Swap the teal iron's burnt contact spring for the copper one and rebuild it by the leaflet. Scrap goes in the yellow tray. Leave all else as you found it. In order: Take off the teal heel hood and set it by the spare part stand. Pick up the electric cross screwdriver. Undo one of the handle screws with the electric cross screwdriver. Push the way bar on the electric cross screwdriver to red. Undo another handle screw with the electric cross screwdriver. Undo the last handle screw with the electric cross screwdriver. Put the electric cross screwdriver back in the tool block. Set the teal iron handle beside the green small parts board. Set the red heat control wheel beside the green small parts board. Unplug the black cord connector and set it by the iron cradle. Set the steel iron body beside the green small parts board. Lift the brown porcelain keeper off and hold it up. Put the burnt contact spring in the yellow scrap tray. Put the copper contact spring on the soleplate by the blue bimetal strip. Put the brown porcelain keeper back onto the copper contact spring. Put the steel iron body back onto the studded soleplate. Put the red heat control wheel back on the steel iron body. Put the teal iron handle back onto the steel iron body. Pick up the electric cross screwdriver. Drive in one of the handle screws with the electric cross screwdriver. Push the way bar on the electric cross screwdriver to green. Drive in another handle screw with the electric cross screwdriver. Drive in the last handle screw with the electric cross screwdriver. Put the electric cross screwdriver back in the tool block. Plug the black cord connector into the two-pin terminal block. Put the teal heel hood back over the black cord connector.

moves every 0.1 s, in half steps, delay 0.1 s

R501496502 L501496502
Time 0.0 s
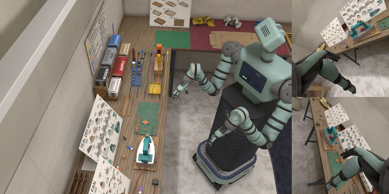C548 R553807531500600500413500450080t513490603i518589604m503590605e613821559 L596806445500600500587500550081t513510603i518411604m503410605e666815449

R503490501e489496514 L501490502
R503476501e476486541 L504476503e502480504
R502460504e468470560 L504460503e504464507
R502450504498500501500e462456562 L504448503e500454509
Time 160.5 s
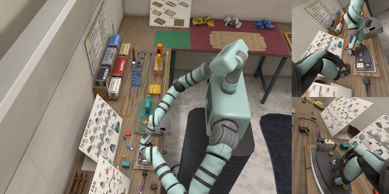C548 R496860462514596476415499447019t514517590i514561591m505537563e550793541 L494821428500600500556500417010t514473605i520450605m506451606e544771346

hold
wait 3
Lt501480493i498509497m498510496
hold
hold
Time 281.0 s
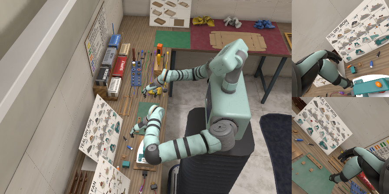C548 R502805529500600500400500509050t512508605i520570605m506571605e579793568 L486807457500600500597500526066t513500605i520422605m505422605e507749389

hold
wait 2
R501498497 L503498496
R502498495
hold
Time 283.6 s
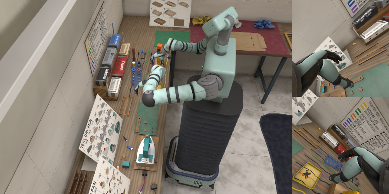C548 R517805620500600500403500523050t512508605i520570605m506571605e598793648 L491807551500600500599500513066t513500605i520422605m505422605e502748482

B507428482
B507428482
B508429482
B508430482
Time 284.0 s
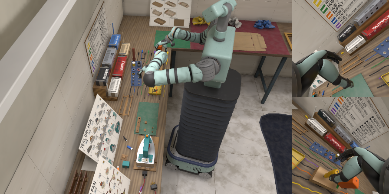C548 R526805652500600500404500527050t512508605i520570605m506571605e607793672 L496807584500600500600500508066t513500605i520422605m505422605e504748510

B507431483
B507432483
B507435483
B507438484
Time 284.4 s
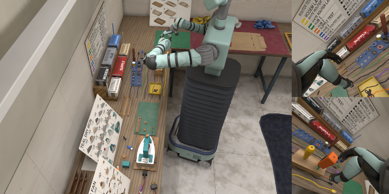C548 R537805687500600500405500532050t512508605i520570605m506571605e619793702 L504807620500600500600500503066t513500605i520422605m505422605e507748546

B506441485
B506444486
B506448487
B505453488
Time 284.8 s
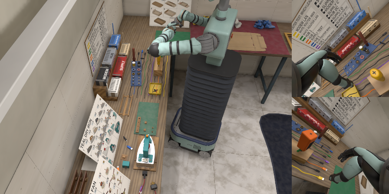C548 R548805715500600500407500537050t512508605i520570605m506571605e631793727 L512807650500600500600500498066t513500605i520422605m505422605e512748576

B505457489
B505462491
B504467492
B503472493
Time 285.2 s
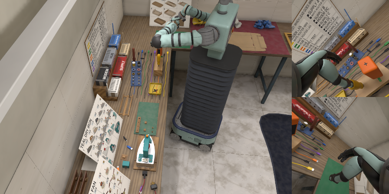C548 R557805737500600500408500540050t512508605i520570605m506571605e641793749 L519807674500600500600500495066t513500605i520422605m505422605e517748603

B502478494
B502484496
B501490497
B500495499
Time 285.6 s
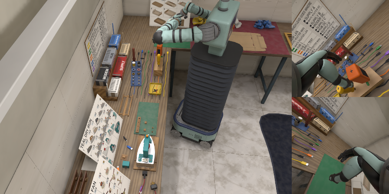C548 R561805745500600500409500541050t512508605i520570605m506571605e645793755 L522807682500600500600500493066t513500605i520422605m505422605e519748610

hold
hold
hold
hold
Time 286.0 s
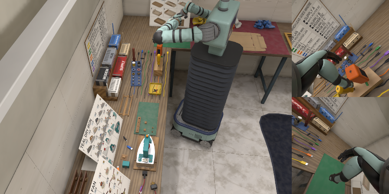C548 R561805745500600500409500541050t512508605i520570605m506571605e646793756 L522807682500600500600500493066t513500605i520422605m505422605e519748612

hold
L503506501500512500500
L505514502500524500500
L505520502500528500500
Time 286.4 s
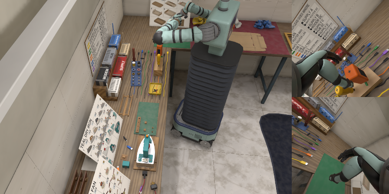C548 R561805745500600500409500541050t512508605i520570605m506571605e646793756 L522809683500600500599500487066t513500605i520422605m505422605e519749611

L504526500501530502500
L504536498503520501500
L504544498502508499500
L502544499
